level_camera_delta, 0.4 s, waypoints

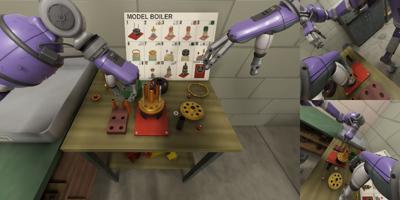R 216 188 286, 0 100 0, -97 0 26, 96, tips 15 -12 123, 21 106 124, 4 106 125, -13 107 122. L -70 271 252, -1 100 0, -98 0 18, 1, tips 14 -34 124, 16 -57 125, 7 -44 65, -10 -42 57. Base. Head 0 48. Camera 411, 0 74 67, 100 0 0

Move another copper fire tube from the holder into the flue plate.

R500500500500500500500 L551482528501500500499t502493498i501506498m500499498r500499499 B500500500
